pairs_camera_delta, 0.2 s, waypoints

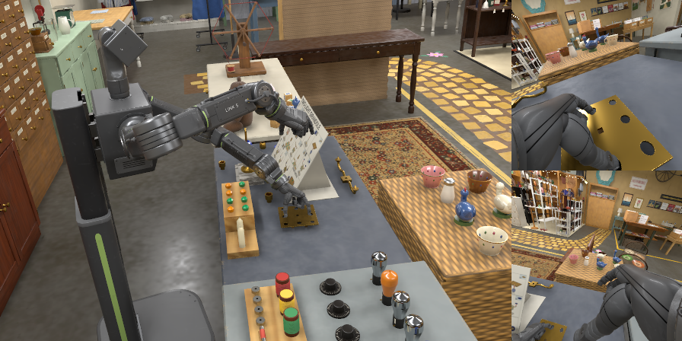R 118 -111 1422, 11 55 83, 99 -1 -12, 53, tips 12 -5 104, 12 84 105, 5 37 62, -8 34 55, -18 33 50. L 146 154 1728, 8 100 1, -100 8 -2, 48, tips 13 1 104, 12 -81 105, 5 -38 53, -8 -34 48, -18 -35 43. Base. Camera 961, -7 -89 -46

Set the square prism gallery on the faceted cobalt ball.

R: position x=+0 y=+0 z=+0 grip=+1 thumb thumb_x=+0 thumb_y=+0 thumb_z=+0 index index_x=-1 index_y=-1 index_z=+0 middle middle_x=+0 middle_y=+0 middle_z=-1 little little_x=+0 little_y=+0 little_z=-1 | L: position x=+0 y=-3 z=-1 rotation rx=+0.0 ry=+0.0 rz=-0.1 grip=-15 thumb thumb_x=+2 thumb_y=-34 thumb_z=-3 index index_x=+3 index_y=+34 index_z=-4 middle middle_x=+0 middle_y=+0 middle_z=+0 ring ring_x=+0 ring_y=+0 ring_z=+0 little little_x=+0 little_y=+0 little_z=+0 | base forward=+0 left=+0 turn_left=+0.0
